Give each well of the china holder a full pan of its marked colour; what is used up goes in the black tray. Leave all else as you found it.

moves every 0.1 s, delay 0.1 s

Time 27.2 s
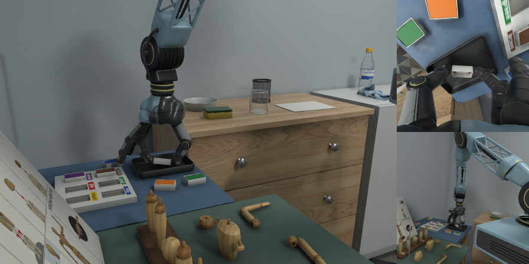C516 R472581459495600504402495517044t500464676i530605670m500531678r470605670e529422406

Rm500501500
hold
Rt500499500m500501500
Rm500501500
Rt500494500i500501499m500506500r500501499
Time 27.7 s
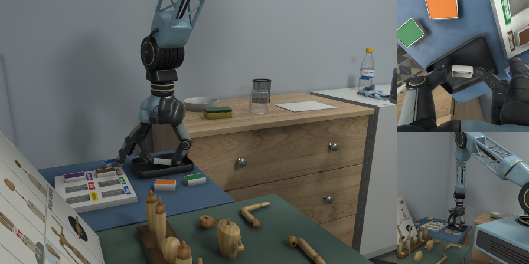C516 R472581459495600504402495517047t500463676i530605670m500533678r470605670e529422406

Rt500495500i500510494r500510494
Rt500497500i500512492r500512492
Ri500512492m500501500r500512492
Ri500510492r500510492
Ri500507494r500507494
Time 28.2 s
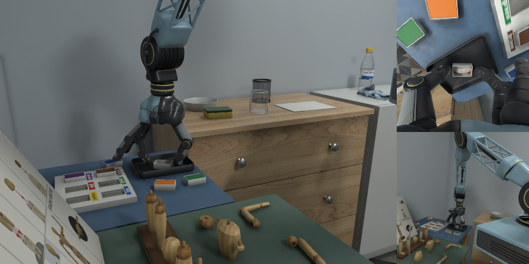C516 R472581459495600504402495517057t500459676i530618662m500539678r470618662e529422406

Ri500505496r500505496
hold
hold
R500491500
R500482500e506492489
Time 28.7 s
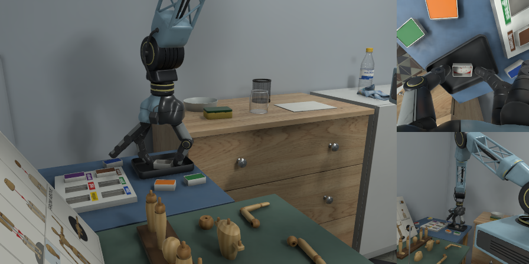C516 R472581459495600504402495517056t500459676i530625657m500538678r470625657e529422406

R497472497e507490481
R494470495
R491475493
R491483493
R493492494
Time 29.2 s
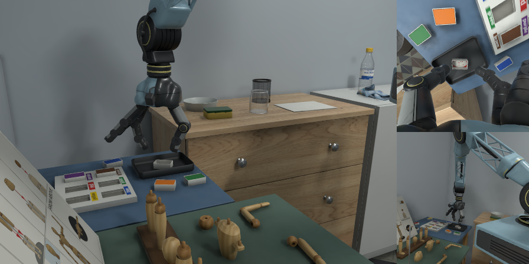C516 R470569458495600504402494517056t500459676i530625657m500538678r470625657e533417399

hold
hold
R500500500
hold
hold
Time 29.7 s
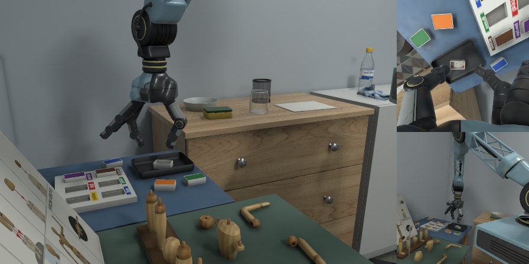C516 R468567456495600504402495517056t500459676i530625657m500538678r470625657e533417397

R498500499
R495500498499500502500
R491501496499500503500
R489501495499501504500
R486501493499501504500
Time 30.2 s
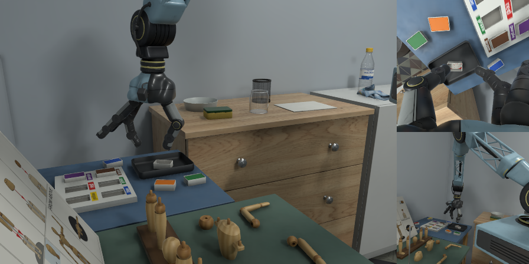C516 R466567455493600503402492517056t500459676i530625657m500538678r470625657e533417398

R484500493499501505500e499502499
R481500492498502507500e499502499
R479501490498502508500
R476500490498502508500
R475500490498503508500e498502502
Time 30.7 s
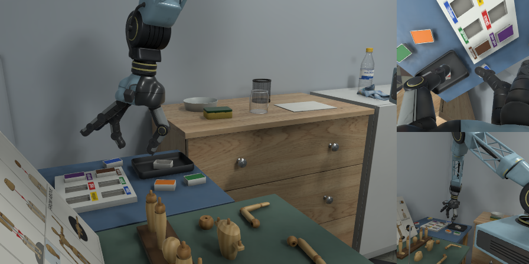C516 R456568450482598500404482521056t500459676i530625657m500538678r470625657e532418397

R473499489498503509500e498503501
R471498488497503510500e498502502
R470497489497504510500e499502503
R469497489498505511500e499502503
R468496489498505511500e499502503
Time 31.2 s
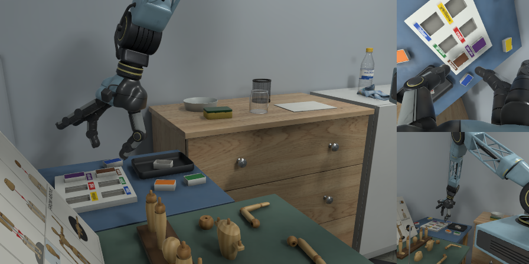C516 R441567445467594498409469528056t500459676i530625657m500538678r470625657e531420398

R468494489498506511500e498501504
R469494491498507511500e498501504
R470493491498507511500e498502504
R470492492497508510500e498503504
R471492493497509510500e498503505
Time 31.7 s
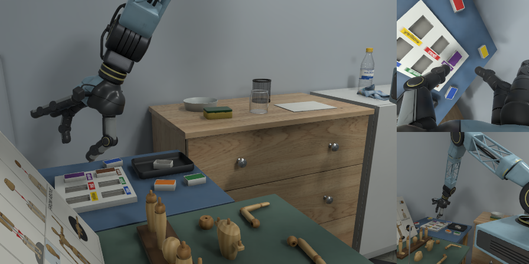C516 R424564439450587500420454540056t500459676i530625657m500538678r470625657e530422398

R473493494498509510500
R475493494498510509500
R476493495497511508500
R478495496497511507500e497504503
R481496496497511506500e497504504
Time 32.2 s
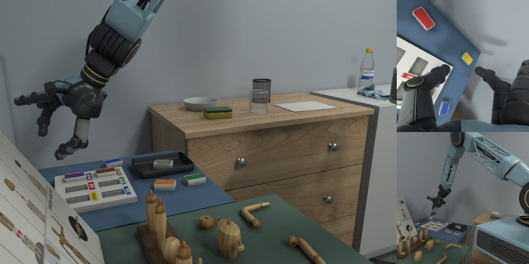C516 R409560436438578507438446557056t500459676i530625657m500538678r470625657e528424400

R484496497497511505500e497504501
R486498496496511504500e497505498
R488499495496512503500e497505498
R491501495495512502500
R493502493495511501500
